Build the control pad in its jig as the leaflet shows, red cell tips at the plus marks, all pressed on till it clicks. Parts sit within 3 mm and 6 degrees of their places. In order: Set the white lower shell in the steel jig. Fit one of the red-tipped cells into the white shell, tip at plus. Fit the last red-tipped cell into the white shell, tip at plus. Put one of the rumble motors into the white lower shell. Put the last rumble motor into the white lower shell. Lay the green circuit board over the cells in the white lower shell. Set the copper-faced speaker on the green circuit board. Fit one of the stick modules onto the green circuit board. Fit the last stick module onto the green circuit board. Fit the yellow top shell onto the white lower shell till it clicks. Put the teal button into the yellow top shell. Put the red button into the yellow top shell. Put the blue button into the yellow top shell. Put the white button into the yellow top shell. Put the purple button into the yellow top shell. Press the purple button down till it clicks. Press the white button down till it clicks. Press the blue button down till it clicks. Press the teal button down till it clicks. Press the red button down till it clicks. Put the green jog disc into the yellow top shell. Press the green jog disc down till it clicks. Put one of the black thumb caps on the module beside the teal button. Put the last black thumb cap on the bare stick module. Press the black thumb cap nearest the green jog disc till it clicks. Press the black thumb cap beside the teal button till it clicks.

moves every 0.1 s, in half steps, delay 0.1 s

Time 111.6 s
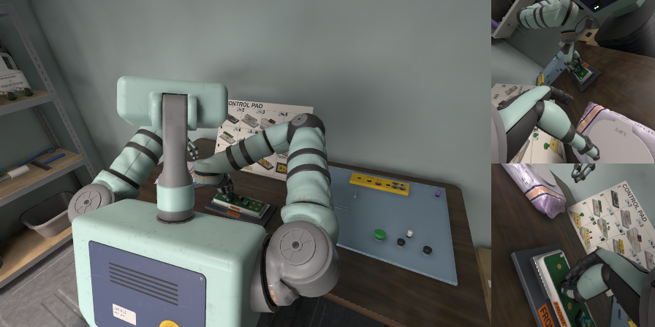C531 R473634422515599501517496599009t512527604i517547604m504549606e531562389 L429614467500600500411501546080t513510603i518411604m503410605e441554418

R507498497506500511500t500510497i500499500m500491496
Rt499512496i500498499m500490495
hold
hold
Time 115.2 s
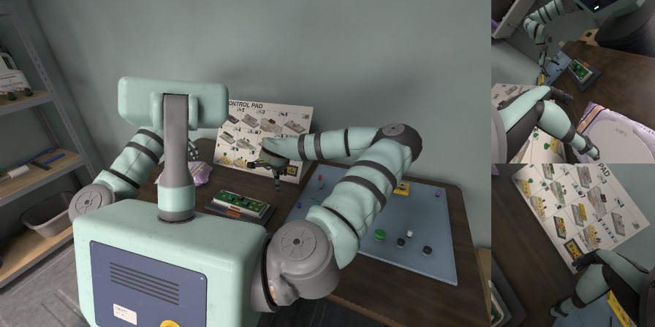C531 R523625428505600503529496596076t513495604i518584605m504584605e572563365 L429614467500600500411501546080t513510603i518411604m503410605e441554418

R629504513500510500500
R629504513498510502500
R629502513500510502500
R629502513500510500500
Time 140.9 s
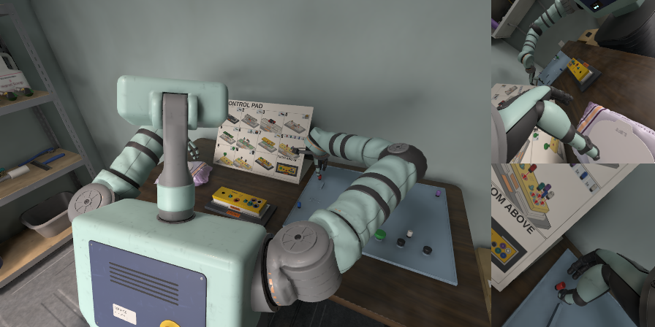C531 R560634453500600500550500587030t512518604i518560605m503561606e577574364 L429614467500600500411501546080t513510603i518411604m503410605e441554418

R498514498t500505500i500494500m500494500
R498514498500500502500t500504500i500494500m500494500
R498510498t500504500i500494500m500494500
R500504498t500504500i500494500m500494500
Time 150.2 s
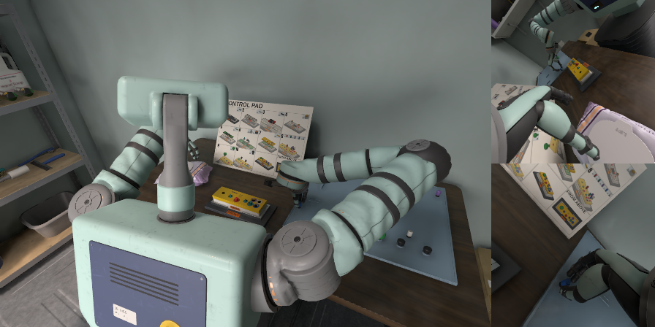C531 R533639414500600500550500587016t513525604i517555605m504552605e581569355 L429614467500600500411500546080t513510603i518411604m503410605e441554418

Rt500504500m500495500
Rt500504500i500496500m500495500
Rt500504500i500496500m500495500
Rt500499500i500496500m500500499
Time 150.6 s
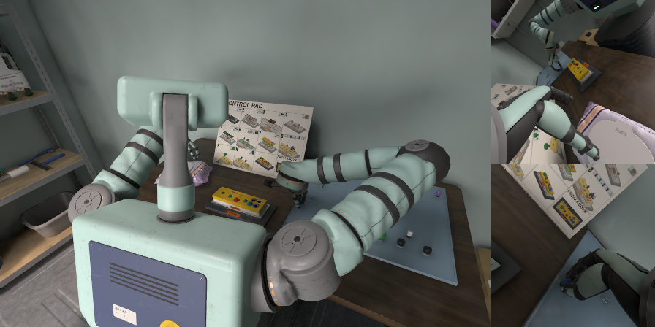C531 R533639414500600500550500587008t513529605i517551605m504547606e581569356 L429614467500600500411501546080t513510603i518411604m503410605e441554418

Rt500501499i500499500m500499499
Rt500506498i500499499m500497498
Rt500511497i500497499m500496499
R498494498t500509498
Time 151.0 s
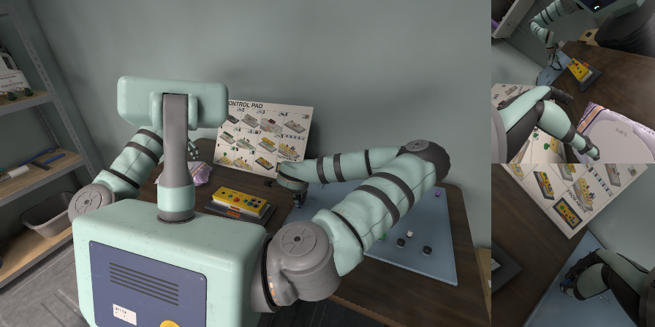C531 R533639414500600500550500587006t513528604i517549605m503546605e581569356 L429614467500600500411501546080t513510603i518411604m503410605e441554418

R498484498i500496499
R496470497i500495498
R482454495
R461444490502500498500
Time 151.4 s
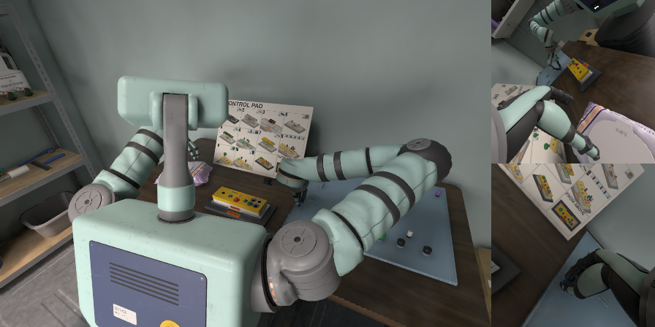C531 R533636414500600500550500587004t514531604i518550605m503545606e581567355 L429614467500600500411501546080t513510603i518411604m503410605e441554418

R431450486504500499500
R410464482505500497500
R398474481505500497500
R396480480504500499500t500508497i499495498m501496498
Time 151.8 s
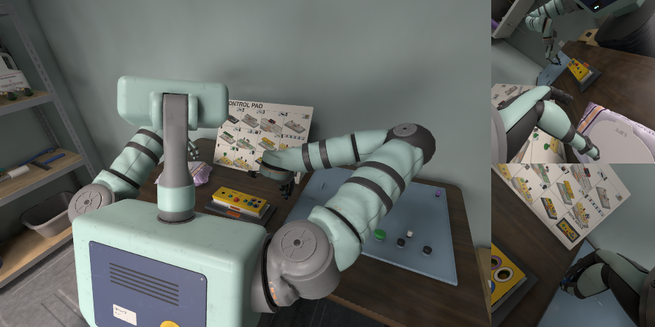C531 R520626411501600503550497587004t513530604i518549605m503545606e573560362 L429614467500600500411500546080t513510603i518411604m503410605e441554418

R404490482504500499500t500510497i499494498
R419500484
R451510489502500498500m500496498
R482518495i500493498
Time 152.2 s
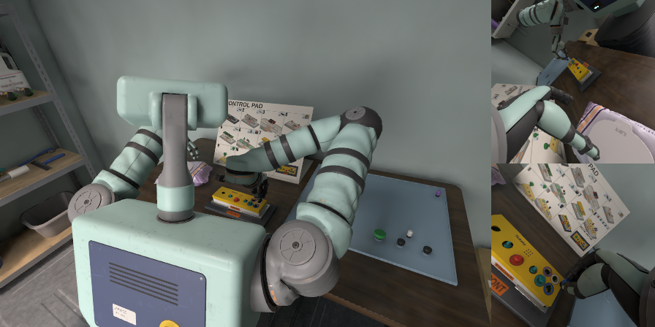C531 R499624408503600506550494586004t514531604i517549605m504545605e555556376 L429614467500600500411501546080t513510603i518411604m503410605e441554418

R498512498t500508497i500494498
R500502498500498502500t499506498i500495499m500497499
hold
hold
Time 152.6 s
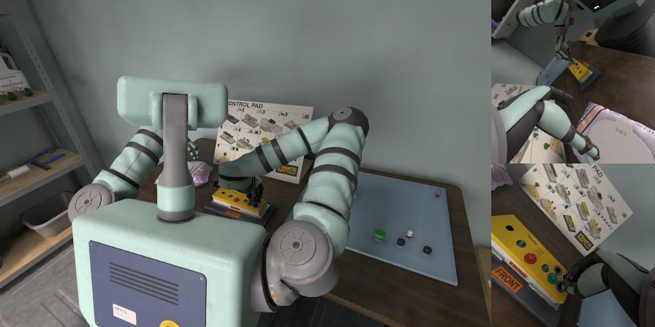C531 R497627407504600506550493586004t513531604i518549605m503545605e552557379 L429614467500600500411501546080t513510603i518411604m503410605e441554418

R501498496498500502500i499495498
R501500496495500503500
R501502496
hold
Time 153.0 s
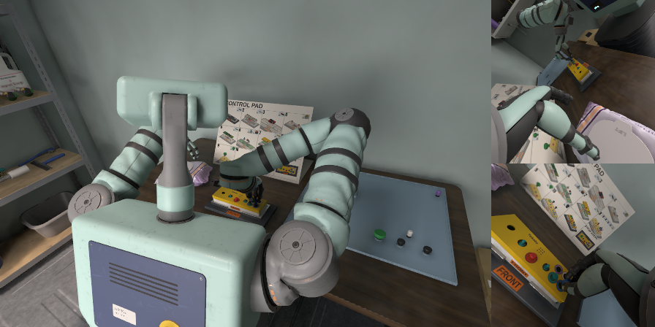C531 R497628407502600504549495587004t513530604i517549605m503545606e553558379 L429614467500600500411501546080t513510603i518411604m503410605e441554418

R500502498
R500504498
R500510498
R500514498
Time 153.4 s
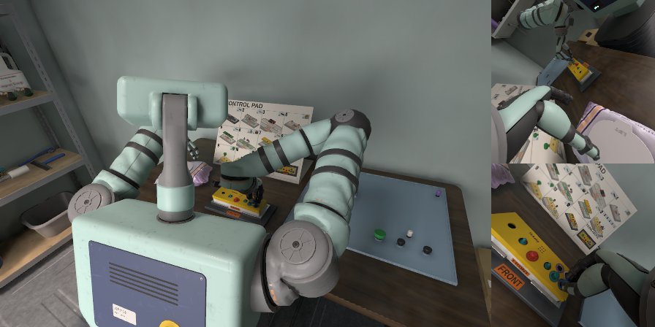C531 R497629407502600504550496587004t513530604i517549605m503545606e553559379 L429614467500600500411501546080t513510603i518411604m503410605e441554418

R500508498
hold
hold
R500498498t500505499i500497499m500498499
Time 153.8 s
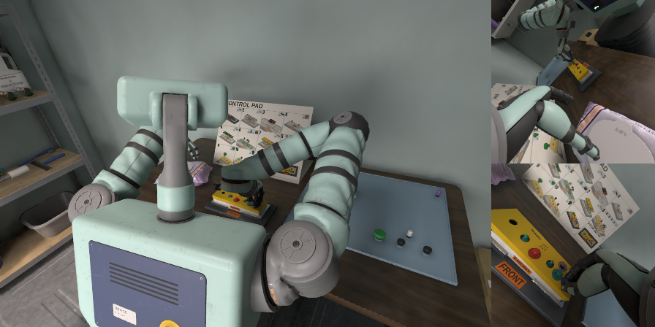C531 R497631407502600504549496587004t513530604i517549605m503545606e553560380 L429614467500600500411501546080t513510603i518411604m503410605e441554418

R500500498t500502500i500499500m500499500
Rt500499500i500501500m500501500
R500498498i500501500m500501500
R500492498t500497500i500502500m500502500
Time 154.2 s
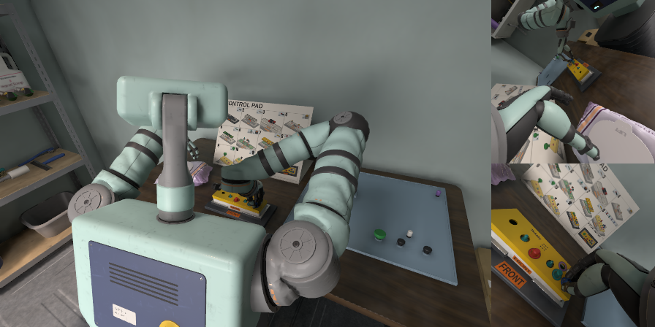C531 R497631407502600504549496587005t513530605i517550606m503546606e553560380 L429614467500600500411501546080t513510603i518411604m503410605e441554418

R498482498t500496500i500502500m500503500
R498478498t500494500i500505500m500507500e507496495
R500478498t500496500i500504500m500507499e507498495
R500486498i500501500e507502497
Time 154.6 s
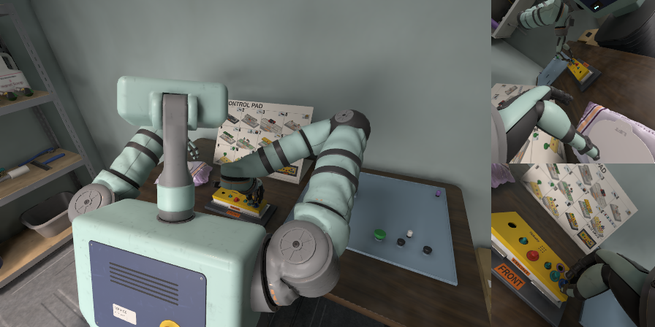C531 R497629407502600504550496587013t513526605i518553605m503550606e553559379 L429614467500600500411501546080t513510603i518411604m503410605e441554418

R500494498
R500496498i500499500
hold
R500494498t500498500i500502500m500502500
R500482498t500494500i500506500m500506500
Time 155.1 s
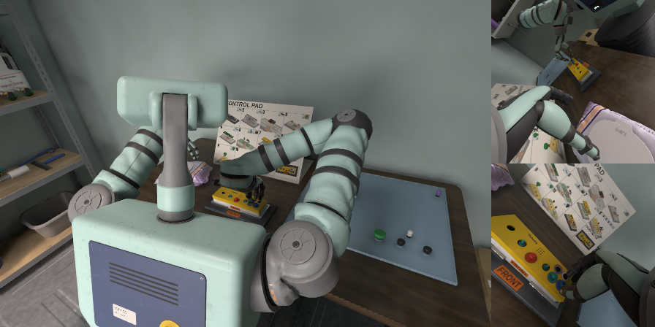C531 R497627407502600504550496587018t513524605i518554605m503555605e554558379 L429614467500600500411501546080t513510603i518411604m503410605e441554418

R507468495500504500500
R538466488500520500500
R572472476498536500500
R598486470498550500500
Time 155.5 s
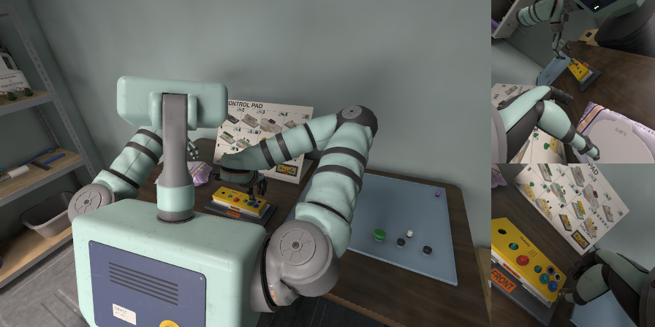C531 R500622406502600504555496583029t513519605i518560605m503560605e556555375 L429614467501600500411501546080t513510603i518411604m503410605e441554418

R612498466498558500500
R619502463498560500500
R621504463500562500500
R621504463500564500500e561518430
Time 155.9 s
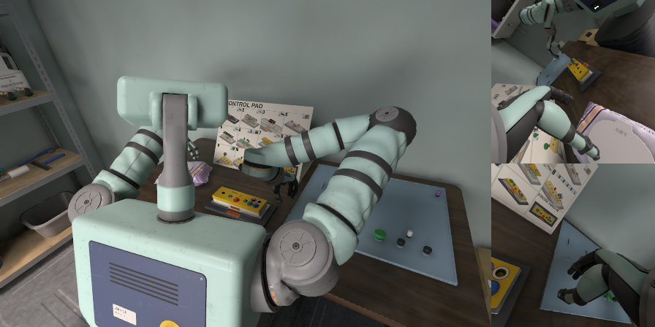C531 R524621399502600502584497555030t513518605i518560605m503561605e569554363 L429614467500600500411501546080t513510603i518411604m503410605e441554418

R621504463498562500500e555522427
R621506462498562500500
R619506463500562500500
R619504463500562498500
